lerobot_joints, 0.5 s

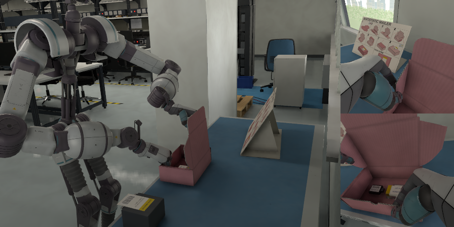R joints 48 53 -77 115 24 -35 94, 522 -46 63, -11 63 -77, 99 1 -13, 0, tips 23 49 153, 26 65 154, 9 56 79. L joints 57 48 -80 125 1 -87 143, 599 125 159, 47 -37 -80, -62 -79 0, 0, tips 23 -54 151, 24 -83 155, 9 -55 79. Torso joints 548. Base. Camera 1155 -1194 714, -44 85 -30, 90 44 -6
{"right_j1.pos": 48.2, "right_j2.pos": 52.7, "right_j3.pos": -76.5, "right_j4.pos": 115.3, "right_j5.pos": 24.1, "right_j6.pos": -34.8, "right_j7.pos": 93.6, "right_grip.pos": 0, "right_thumb_x.pos": 22.9, "right_thumb_y.pos": 48.8, "right_thumb_z.pos": 152.6, "right_index_x.pos": 26.4, "right_index_y.pos": 65.2, "right_index_z.pos": 154.3, "right_middle_x.pos": 8.7, "right_middle_y.pos": 55.5, "right_middle_z.pos": 78.9, "left_j1.pos": 56.8, "left_j2.pos": 48.0, "left_j3.pos": -80.3, "left_j4.pos": 124.8, "left_j5.pos": 1.4, "left_j6.pos": -87.0, "left_j7.pos": 142.9, "left_grip.pos": 0, "left_thumb_x.pos": 23.0, "left_thumb_y.pos": -54.0, "left_thumb_z.pos": 151.1, "left_index_x.pos": 24.0, "left_index_y.pos": -83.0, "left_index_z.pos": 154.8, "left_middle_x.pos": 8.9, "left_middle_y.pos": -55.5, "left_middle_z.pos": 79.1, "t1.pos": 547.5, "forward.pos": 0.0, "left.pos": 0.0, "turn_left.pos": 0.0}

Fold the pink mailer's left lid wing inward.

{"right_j1.pos": 48.2, "right_j2.pos": 52.2, "right_j3.pos": -76.8, "right_j4.pos": 114.5, "right_j5.pos": 24.1, "right_j6.pos": -34.8, "right_j7.pos": 93.3, "right_grip.pos": 0, "right_thumb_x.pos": 24.6, "right_thumb_y.pos": 75.6, "right_thumb_z.pos": 141.2, "right_index_x.pos": 29.8, "right_index_y.pos": 38.9, "right_index_z.pos": 141.6, "right_middle_x.pos": 8.7, "right_middle_y.pos": 55.6, "right_middle_z.pos": 79.0, "left_j1.pos": 59.4, "left_j2.pos": 42.3, "left_j3.pos": -80.3, "left_j4.pos": 120.2, "left_j5.pos": 3.4, "left_j6.pos": -84.4, "left_j7.pos": 139.1, "left_grip.pos": 24, "left_thumb_x.pos": 21.4, "left_thumb_y.pos": -27.7, "left_thumb_z.pos": 153.0, "left_index_x.pos": 20.3, "left_index_y.pos": -98.4, "left_index_z.pos": 154.0, "left_middle_x.pos": 8.9, "left_middle_y.pos": -54.3, "left_middle_z.pos": 91.2, "t1.pos": 546.7, "forward.pos": -0.1, "left.pos": 0.0, "turn_left.pos": 0.0}
